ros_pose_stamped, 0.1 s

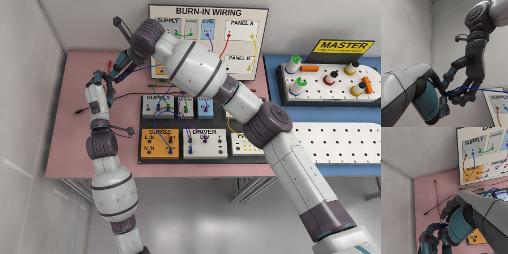R 837 237 321, -21 75 -62, 57 -42 -71, 28, tips 21 34 153, 34 82 154, 9 82 155. L 844 262 304, 85 -33 -41, -51 -29 -81, 0, tips 24 -45 133, 27 -69 135, 9 -56 78. Base. Camera 216 198 1201, 38 -18 -91, -28 -96 7
right_pose: {position: {x: 0.8370, y: 0.2375, z: 0.3209}, orientation: {x: -0.841, y: -0.319, z: -0.037, w: 0.434}}
right_gripper: {position: 0.0281}
right_thumb: {thumb_x: 0.0213, thumb_y: 0.0336, thumb_z: 0.1531}
right_index: {index_x: 0.0337, index_y: 0.0821, index_z: 0.1544}
right_middle: {middle_x: 0.0090, middle_y: 0.0822, middle_z: 0.1546}
left_pose: {position: {x: 0.8443, y: 0.2617, z: 0.3036}, orientation: {x: -0.624, y: 0.562, z: -0.508, w: 0.193}}
left_gripper: {position: 0.0000}
left_thumb: {thumb_x: 0.0240, thumb_y: -0.0447, thumb_z: 0.1331}
left_index: {index_x: 0.0273, index_y: -0.0694, index_z: 0.1347}
left_middle: {middle_x: 0.0089, middle_y: -0.0563, middle_z: 0.0784}
base: {forward: 0.0000, left: 0.0000, turn_left: 0.000}

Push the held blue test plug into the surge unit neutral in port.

right_pose: {position: {x: 0.8356, y: 0.2386, z: 0.3198}, orientation: {x: -0.841, y: -0.319, z: -0.037, w: 0.435}}
right_thumb: {thumb_x: 0.0214, thumb_y: 0.0336, thumb_z: 0.1531}
right_middle: {middle_x: 0.0090, middle_y: 0.0823, middle_z: 0.1546}
left_pose: {position: {x: 0.8443, y: 0.2617, z: 0.3032}, orientation: {x: -0.624, y: 0.562, z: -0.508, w: 0.193}}
left_thumb: {thumb_x: 0.0251, thumb_y: -0.0546, thumb_z: 0.1292}
left_index: {index_x: 0.0294, index_y: -0.0585, index_z: 0.1283}
left_middle: {middle_x: 0.0089, middle_y: -0.0563, middle_z: 0.0783}
